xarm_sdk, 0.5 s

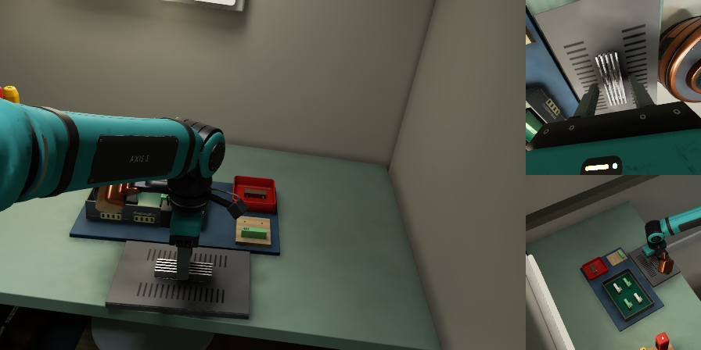R 543 -396 46, 0 0 -100, -97 23 0, 54. Camera -189 -276 653, 83 -27 -49, -24 -96 12
arm.set_servo_cartesian([542.8, -396.2, 45.8, 179.7, 0.2, -103.3])
arm.set_gripper_position(416)

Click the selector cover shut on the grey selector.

arm.set_servo_cartesian([543.2, -396.2, 27.9, 180.0, 0.0, -103.3])
